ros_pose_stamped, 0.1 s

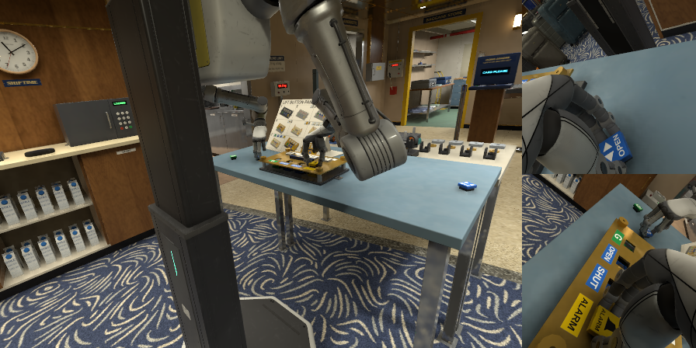R 386 -55 912, -1 0 -100, 1 100 0, 27, tips 15 29 134, 25 72 135, 7 72 135, -11 47 60. L 446 328 871, 0 0 -100, 72 69 0, 27, tips 15 -30 134, 26 -73 135, 6 -73 135, -11 -47 60. Base. Camera -355 -594 1196, 62 71 -33, 73 -68 -9
right_pose: {position: {x: 0.3857, y: -0.0553, z: 0.9117}, orientation: {x: -0.007, y: -1.000, z: 0.000, w: 0.003}}
right_gripper: {position: 0.0268}
right_thumb: {thumb_x: 0.0150, thumb_y: 0.0290, thumb_z: 0.1339}
right_index: {index_x: 0.0254, index_y: 0.0720, index_z: 0.1350}
right_middle: {middle_x: 0.0070, middle_y: 0.0722, middle_z: 0.1353}
right_ring: {ring_x: -0.0106, ring_y: 0.0469, ring_z: 0.0603}
left_pose: {position: {x: 0.4460, y: 0.3284, z: 0.8707}, orientation: {x: 0.393, y: 0.920, z: -0.002, w: 0.000}}
left_gripper: {position: 0.0266}
left_thumb: {thumb_x: 0.0152, thumb_y: -0.0299, thumb_z: 0.1341}
left_index: {index_x: 0.0257, index_y: -0.0726, index_z: 0.1355}
left_middle: {middle_x: 0.0065, middle_y: -0.0728, middle_z: 0.1352}
left_ring: {ring_x: -0.0108, ring_y: -0.0471, ring_z: 0.0602}
base: {forward: 0.0000, left: 0.0000, turn_left: 0.000}

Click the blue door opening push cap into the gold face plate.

right_pose: {position: {x: 0.3858, y: -0.0543, z: 0.9121}, orientation: {x: -0.007, y: -1.000, z: 0.000, w: 0.002}}
right_gripper: {position: 0.0139}
right_thumb: {thumb_x: 0.0150, thumb_y: 0.0295, thumb_z: 0.1339}
right_ring: {ring_x: -0.0106, ring_y: 0.0463, ring_z: 0.0602}
left_pose: {position: {x: 0.4456, y: 0.3288, z: 0.8705}, orientation: {x: 0.393, y: 0.920, z: -0.002, w: 0.000}}
left_gripper: {position: 0.0118}
left_thumb: {thumb_x: 0.0162, thumb_y: -0.0515, thumb_z: 0.1280}
left_index: {index_x: 0.0243, index_y: -0.0615, index_z: 0.1326}
left_middle: {middle_x: 0.0060, middle_y: -0.0628, middle_z: 0.1315}
left_ring: {ring_x: -0.0108, ring_y: -0.0465, ring_z: 0.0604}
